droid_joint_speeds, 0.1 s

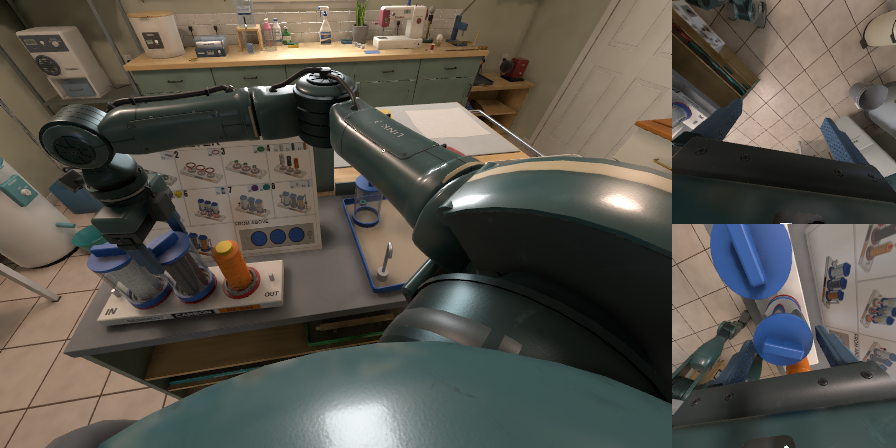R joints 93 17 -92 80 93 -89 -165, 507 -44 1053, 0 0 -100, 74 -68 0, 84. L joints 139 85 -109 112 -74 115 -150, 330 419 1206, 0 0 -100, 0 100 0, 110. Torso joints 475. Base. Head -45 46. Camera 86 -57 1404, 49 -49 -72, -71 -71 0

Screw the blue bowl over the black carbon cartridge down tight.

[0.00, 0.00, 0.00, 0.00, 0.00, 0.00, 0.00, 0.28, 0.00, 0.00, 0.00, 0.00, 0.00, 0.00, 0.00, 0.00, 0.000, 0.000, 0.000, 0.00, 0.00, 0.00]
